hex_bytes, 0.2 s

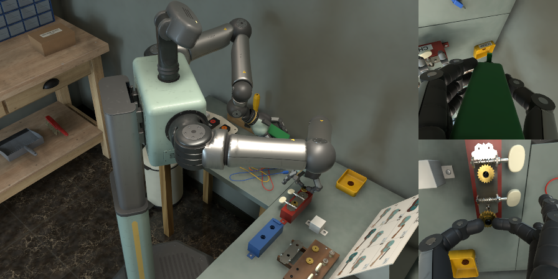R 395 1253 1153, -1 100 0, -75 -1 66, 9, tips 0 -15 129, 23 78 145, 0 12 131, -23 78 145. L 309 1132 1312, 80 60 -1, 41 -53 74, 36, tips 0 27 144, 23 -24 146, 0 -27 146, -23 -24 146. Base. Camera 1346, 1 66 75, 100 -2 0

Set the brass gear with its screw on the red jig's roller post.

807806835800800800FFF800800800800800800800800800800800800800800800800800800D53800800800800800800800800800800800800800800800
